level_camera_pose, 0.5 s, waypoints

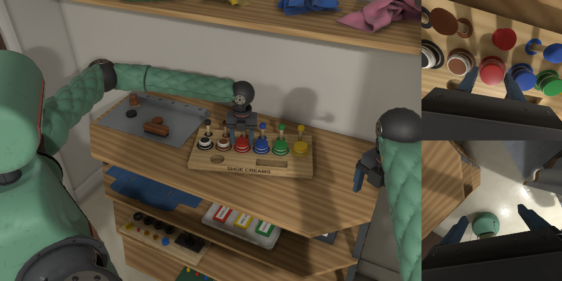R 356 694 646, 0 100 0, 55 0 -84, 110. L 71 912 1181, 0 100 1, 99 0 -17, 58. Camera 1773, -3 61 79, 100 5 0
R589673411500600500555500416110 L518728545500600501599500483058

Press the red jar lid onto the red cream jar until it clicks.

L518724545500600500598500482058
